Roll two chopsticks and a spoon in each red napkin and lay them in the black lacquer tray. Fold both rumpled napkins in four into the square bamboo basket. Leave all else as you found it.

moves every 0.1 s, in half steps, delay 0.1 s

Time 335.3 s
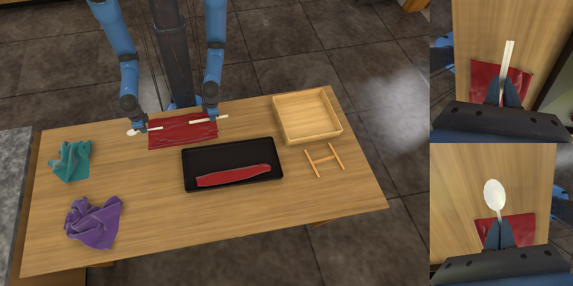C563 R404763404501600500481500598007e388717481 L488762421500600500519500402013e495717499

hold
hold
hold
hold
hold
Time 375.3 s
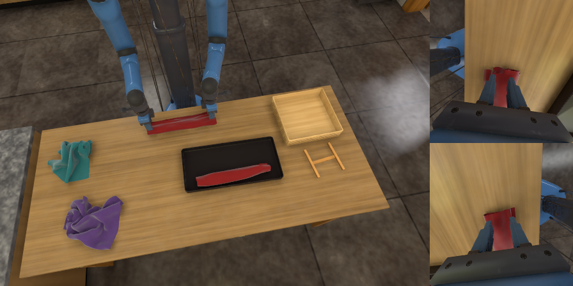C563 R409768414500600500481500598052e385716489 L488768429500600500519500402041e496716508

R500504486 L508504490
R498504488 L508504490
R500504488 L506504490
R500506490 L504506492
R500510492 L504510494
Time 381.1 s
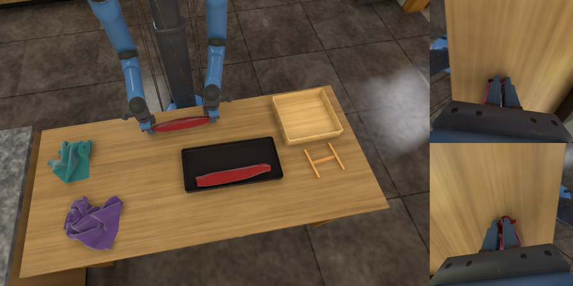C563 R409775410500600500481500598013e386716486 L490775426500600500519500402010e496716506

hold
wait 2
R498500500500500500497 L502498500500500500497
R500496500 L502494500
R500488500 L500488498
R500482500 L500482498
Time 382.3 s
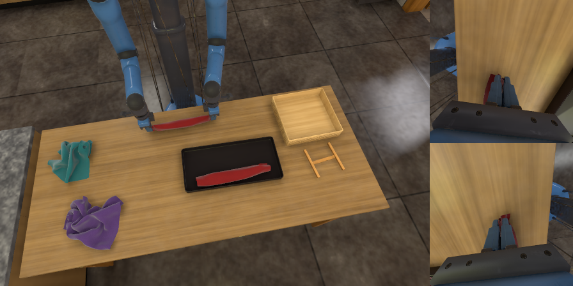C563 R409768410500600499481501598007e386716486 L490768426500600500519500402008e496716506

R502480490492500498500 L502480488492500498500
R502480488490500498500 L502480488490500498500
R502480486490500498500 L502480488490500498500
R504480484490500498500 L502480486490500498500
R502480484490500498500 L504482484490500498500
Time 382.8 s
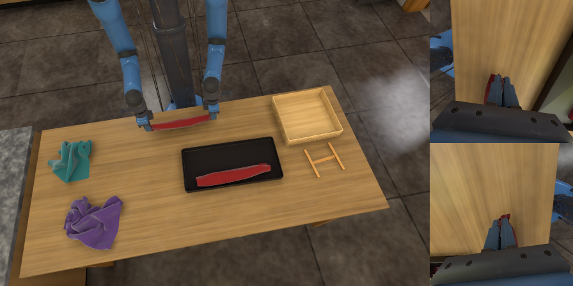C563 R410762406502600491481509598007e386716487 L491762423502600492519491402008e496716506

R502482486490500498500 L504482484488500498500
R502484488490500498500 L502484488490500498500
R502486490492500498500 L502488492492500498500
R502490494494500500500 L502490494
L500496496498500500500
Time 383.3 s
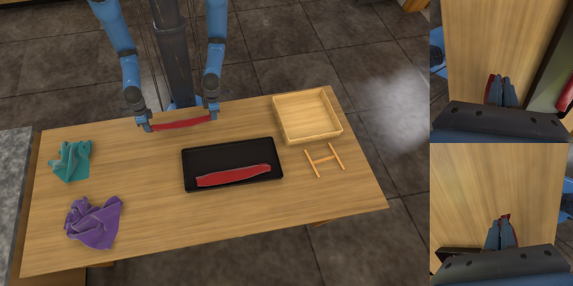C563 R410758403503598483481517597007e386716488 L491759420504599484519483403008e496716507

L500498498
hold
hold
hold
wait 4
R506498496 L508498498498500500500
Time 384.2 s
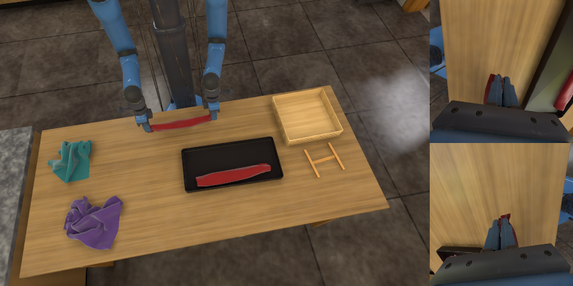C563 R410758403503598483481517597007e386716488 L491758419503599483519483403008e496716507

R516496494496500498500 L516496492496500500500
R528492490492502498500 L528494486492502498500
R538490486490502498500 L540490480490502498500
R544488482488502496500 L546488478488500498500
R546488480488502496500 L548488476488500496500
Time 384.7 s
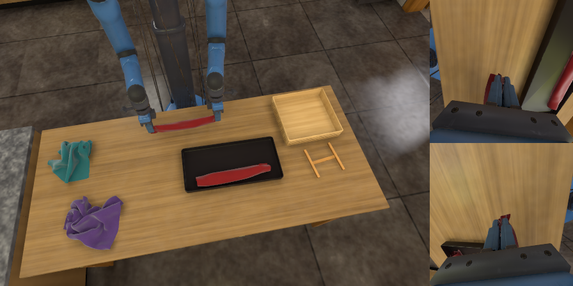C563 R417757400505597477482523596007e385716486 L499757416504597477518477404008e495716507

R548488482488502498500 L548488478488502496500
R548488482488502496500 L548488476486502498500
R546488482488500496500 L548488476486502498500
R546490480488500498500 L548490476488500496500
R546494478490502498500 L546494474490500496500
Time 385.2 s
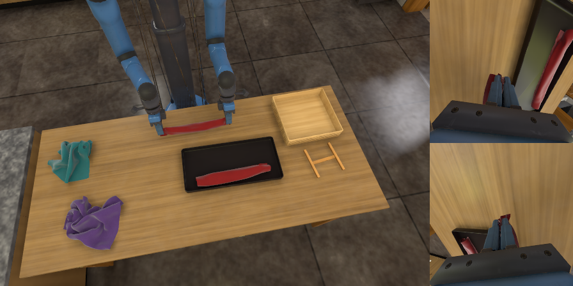C563 R429754396507594467484534593007e386716482 L511754410506594467516466407008e493716506

R546496474492500496500 L546496472490500498500
R544500470492500498500 L546500470492500498500
R544500468492500498500 L544502470492500498500
R544500470492500498500 L544502470492500498500
R544502470492500498500 L544500470494500498500
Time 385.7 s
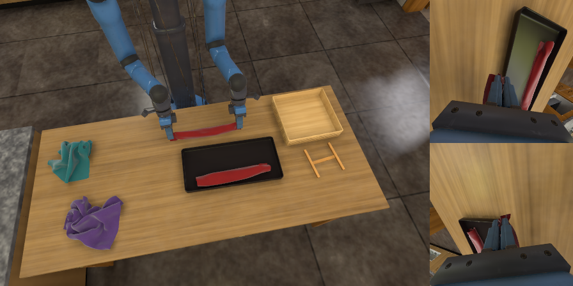C563 R442753388508591459485541590007e390717475 L523754402508591459515458410008e494717501

R544502470494500498500 L544500470494500498500
R544500470494500498500 L544502470492500498500
R544500470492500498500 L544502470492500498500
R544502470492500498500 L544500470492500498500
R544502470492500498500 L544500470492500498500
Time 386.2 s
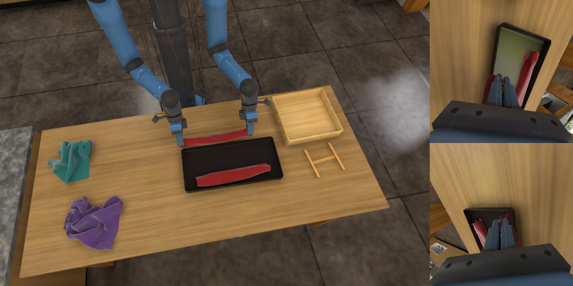C563 R455754379509588453486548587007e399716465 L537754393509588453514452413008e498717491

R544500472492500498500 L542500470494498498500
R542500470494500500500 L542502470494498498500
R538502470494500500500 L540502470492500500500
R530506470494500498500 L532506470494500500500
R520510470494498498500 L522510472496500498500
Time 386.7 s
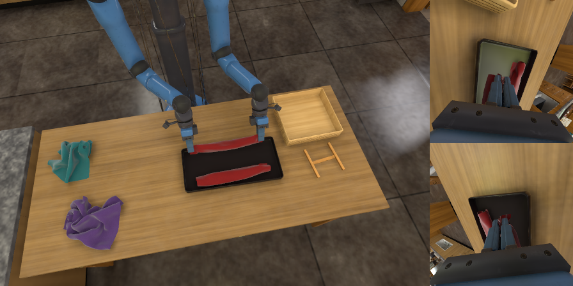C563 R466755372510585448487553584007e405714460 L548755386510585448514447416007e502716485

R512514470 L512514470496500498500
R506516472498500498500 L506516470
R504516472496500498500 L504516470496500500500
R506516472 L504516472
R504518476498500500500 L504516478
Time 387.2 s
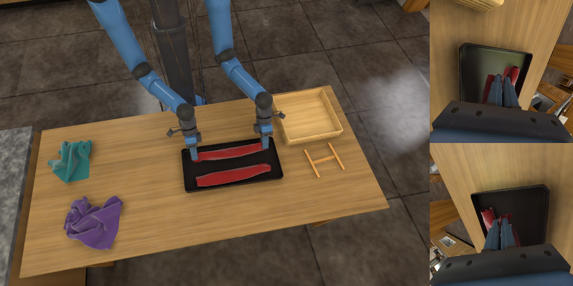C563 R470759363511583445487556582007e410712454 L551760377510583445513444418007e506714478

R502516480 L504516482498500498500
R502516490 L502516490
R500516496 L500516496
R500516502 L498516502500500500500
R498514504502500500500 L498514504502500502500
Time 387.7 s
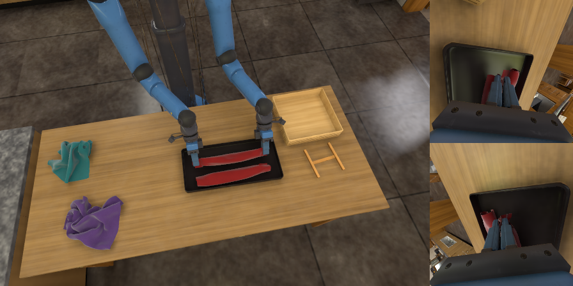C563 R471764359511582445487557581007e411711451 L552764373511582444513443419007e507714476

R498514508506500502500 L498514508506500502500
R498514512508500502500 L500514512510500502500
R498514514510500502500 L498514514512500502500
R498512514512500502500 L498512514512500502500
R498510514514500502500 L496510514514500502500
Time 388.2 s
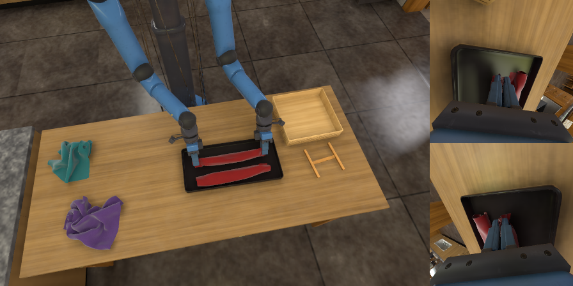C563 R470769362510586450486551585007e412710450 L552769376509586451514450415007e507713474

R496510516516500502500 L496508514516500502500
R496508516518500504500 L496508516516500504500
R496508516518500504500 L498508516518500504500
R498506514518500502500 L498508516518500502500
R496508514518500504500 L498506514518500502500
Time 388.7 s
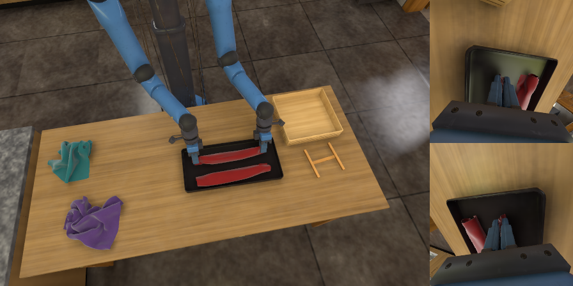C563 R469771366507593464485536592007e414709447 L551771380507593464515464408007e509712471

R496506514518500504500 L498506514518500504500
R498504514518500504500 L498504514518500504500
R498506514518500504500 L498506514518500502500
R498506514518500502500 L498506512518500502500
R496506514518500502500 L496504512518500504500
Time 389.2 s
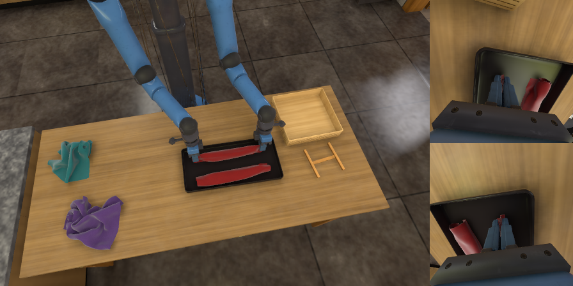C563 R469772370504598480484520597007e416706442 L550773384504598480516480403007e511710465

R496506512516500504500 L496506514516500504500
R498506508512500504500 L498506510512500502500
R498506506510500502500 L500506508510500502500
R498504504
hold
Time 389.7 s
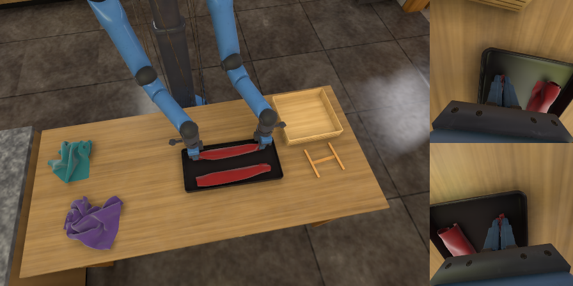C563 R468773372502600492484509598007e418704439 L550773386501600491516491402008e513708462

hold
hold
hold
hold
hold
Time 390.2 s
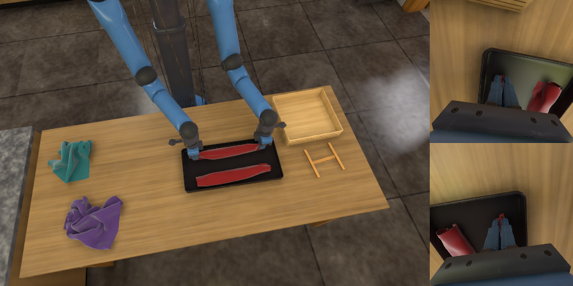C563 R468773372502600492484509598007e418704439 L550773386501600491516491402008e513708462

hold
hold
hold
hold
hold
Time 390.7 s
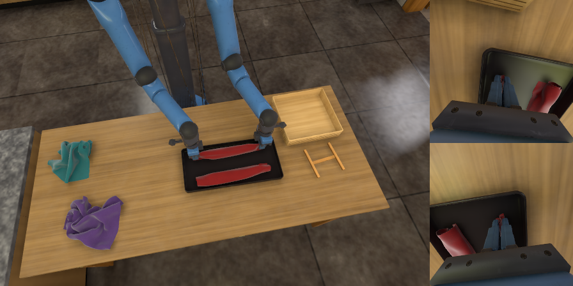C563 R468773372502600492484508598007e418704439 L550773386501600491516491402008e513708462

hold
hold
R500504500500500500519 L500506502500500500519
hold
hold
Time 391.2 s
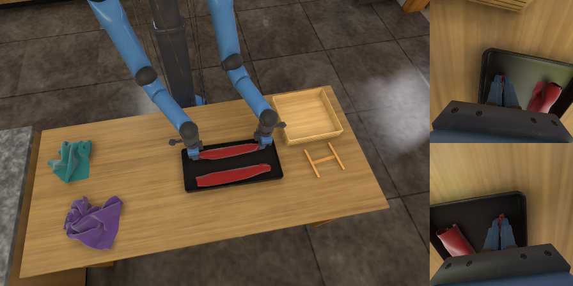C563 R468773372502600492483509598007e418704439 L550773386501600491516491402008e513708462

hold
hold
R500500500
hold
hold
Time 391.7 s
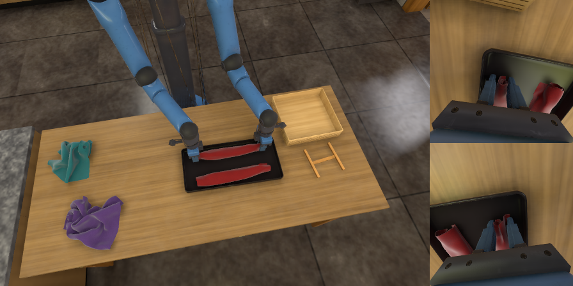C563 R468774372502600492483508598026e418704439 L550774386501600491516491402027e513708462

hold
hold
hold
hold
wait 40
R500496500 L500496500
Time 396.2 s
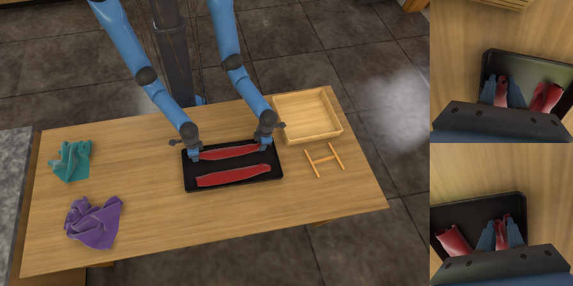C563 R468774372502600492484508598026e418704439 L550774386501600491516491402027e513708462

R500490500 L500490500
R498484500 L500484500
R498478502 L500478502
R498474502 L500474502
R500474500 L500474502
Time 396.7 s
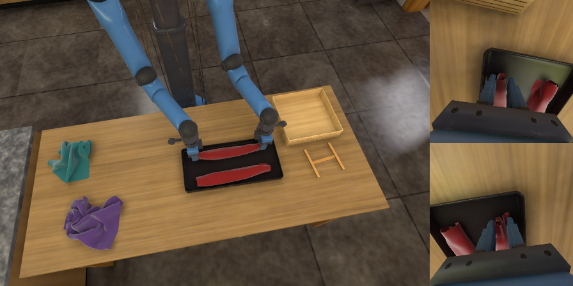C563 R468769372502600492483509598026e417704440 L550769386501600491516491402027e513708462

R500476500 L502476500
R500476500 L502478500
R498482500 L502482500
R498488500 L500488500
R500494500
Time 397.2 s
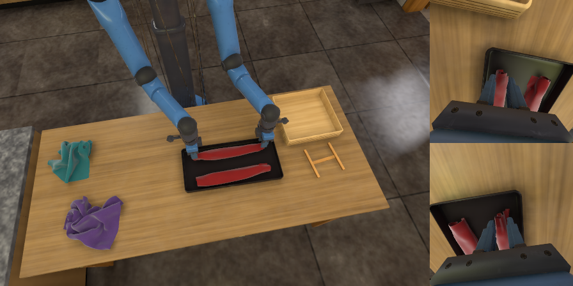C563 R468764372502600492484508598026e417705440 L550764386501600491516491402027e513708462

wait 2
R500500500
R498498502 L498498502
R490494506500502500500 L492494508502498500500
R480490512502504502500 L484490516502494500500
R466484524504508502500 L472482528504490500500
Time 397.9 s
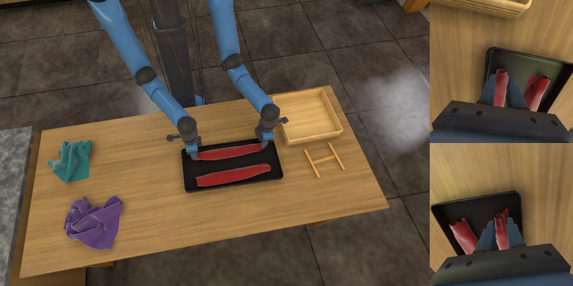C563 R466763373502600492485508598026e416706441 L549763387501600492518492402027e512709464

R452476534506510500500 L462476540506486502500
R444472537508512500500 L456472546508484502500
R440472537508514502500 L452470548508482502500
R438474535508514502500 L450474541506482502500
R436478529506514500500 L450480537506482502500
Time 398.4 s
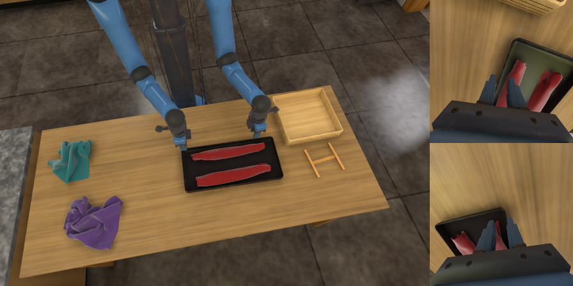C563 R452756382501600498495502600026e407711449 L538756398501600497532497405027e505713472

R434486523504516500500 L452486530504482502500
R428492517502520502500 L452492522502480502500
R426496513502520502500 L450496519502480502500
R426498513500520500500 L450496517502480500500
R426498513500520500500 L450496515500480500500
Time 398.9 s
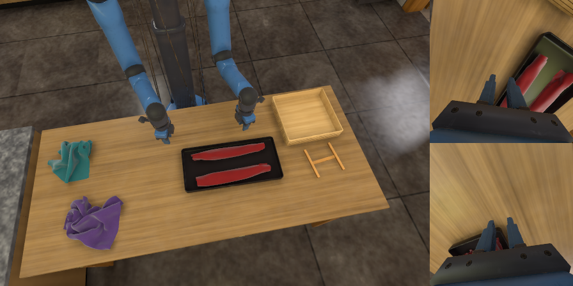C563 R433753387501600500512500599026e398714458 L524753405500600500548500413027e500715479

R426498511500520502500 L450498515500480502500
R428498511500520502500 L452498516500480502500
R434498509500518500500 L458498516500482500500
R450498507502514500500 L468498512500488500500
R470498506500508502500 L478498508500492500500
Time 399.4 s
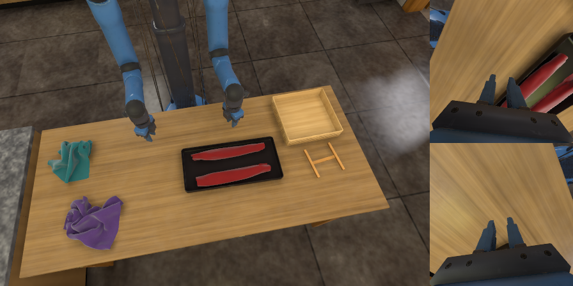C563 R414752390501600500530500595026e392716464 L511752409500600500563500423027e497716485

R486500504500504502500
R496500500 L498500500
hold
hold
hold
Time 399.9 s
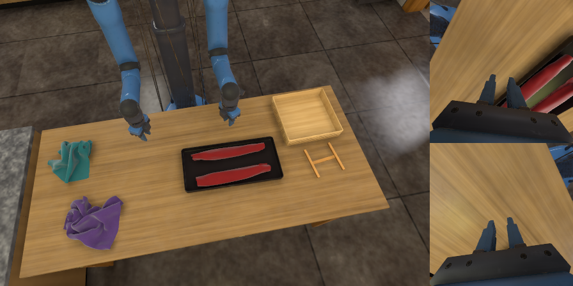C563 R411752390500600500533500595026e392716465 L509752410500600500565500424027e497716486

B500496500
B500489500
B500482500
B500475500
B499468500
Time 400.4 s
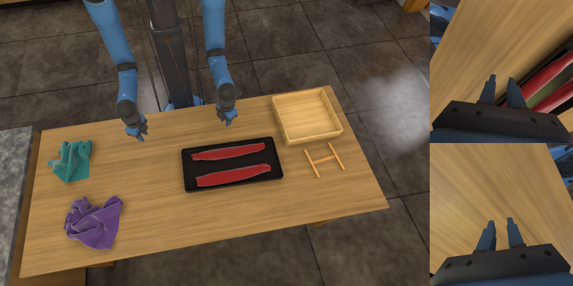C563 R405752389500600500533500595026e385716463 L503752409500600500565500424027e490716484

B499461500
B499456500
B500451500
B500448500
B499445500
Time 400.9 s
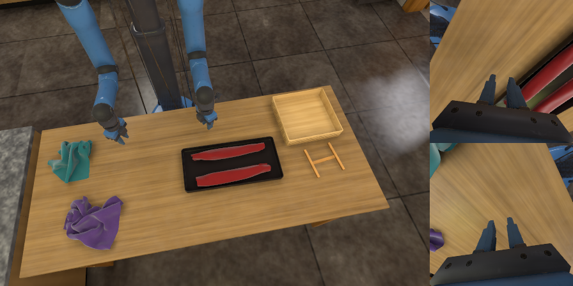C563 R380752385500600500533500595026e360716459 L478752404500600500565500424027e465716480

B499442500
B499440500
B499440500
B499441500
B500443500
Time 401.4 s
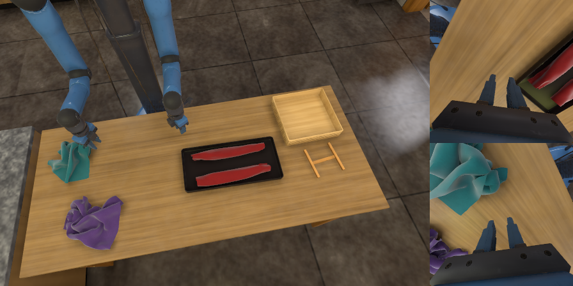C563 R347752379500600500533500595026e328716453 L446752398500600500565500424027e433716474

B500445500
B499448500
B499452500
B499458500
B500463500
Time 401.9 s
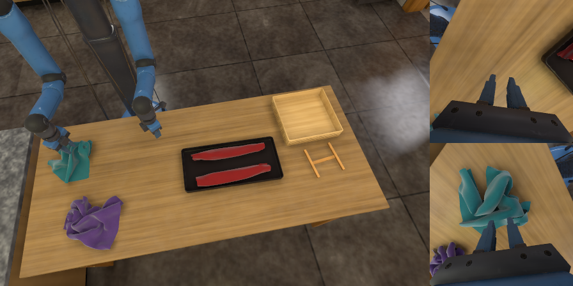C563 R320752374501600500533500595026e302716448 L418752393500600500565500424027e406716469

B500470500
B500477500
B499484500
B500490500
hold
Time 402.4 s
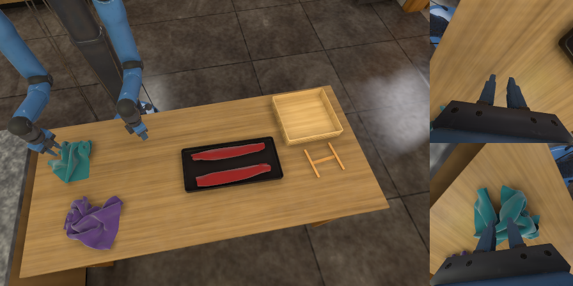C563 R309752372501600500533500595026e291716446 L407752391500600500565500424027e396716467

hold
hold
hold
hold
hold
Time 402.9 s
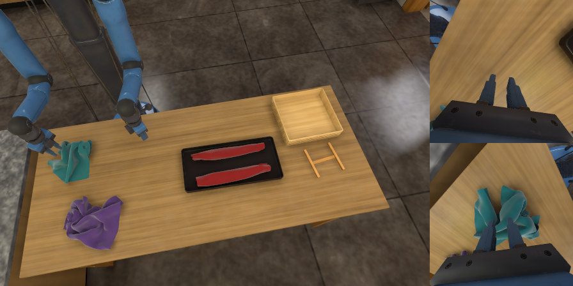C563 R309752372500600500533500595026e290716446 L408752391500600500565500424027e395716467

R498500504500500500503 L492500496500506500504
R500500506 L486500492500512500500
R502498510 L474500484500520500500
R504498514500502500500 L464502478500528500500
R502500518 L458502476500532500500
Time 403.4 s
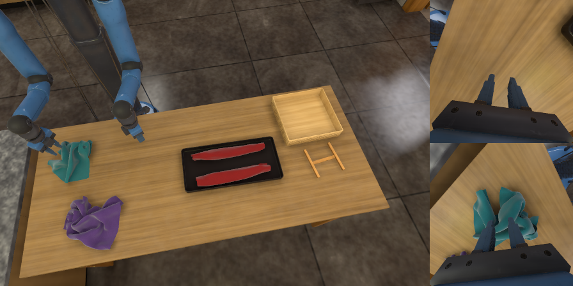C563 R309752374500600500533500594029e290716448 L402753388500600500553500415031e394716464

R500500518500502500500 L456502476500534500500
R502500518 L454502474500534500500
R502500518500502500500 L454502474500536500500
R502500518 L456502472500536502500
R502500518 L458502474500534502500
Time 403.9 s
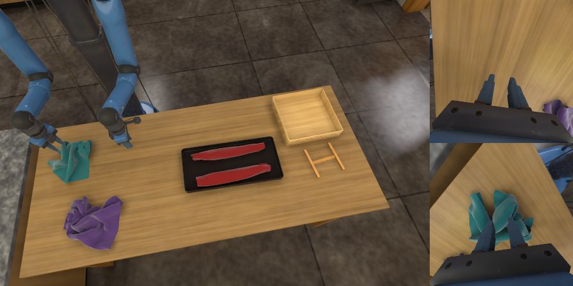C563 R310752379500600500535500594029e289717453 L390753380500600500522500403031e392714458

R504500518500502500500 L456500474500534500500
R502500518 L454502474500536500500
R502500518500502500500 L454502474498536502500
R502500518 L456502474498534502500
R502498518500502500500 L456500474500534500500
